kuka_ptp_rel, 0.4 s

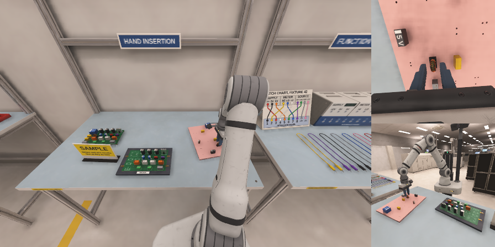R joints 31 29 107 0 43 64, 496 -267 48, 0 0 -100, 100 -10 0, 26. Torso joints 474. Base. Head -17 38. Camera 7 124 658, 75 -24 -61, -30 -95 0

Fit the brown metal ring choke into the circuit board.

PTP_REL {A1 0.03, A2 1.14, A3 0.51, A4 -0.01, A5 -1.64, A6 -0.02}
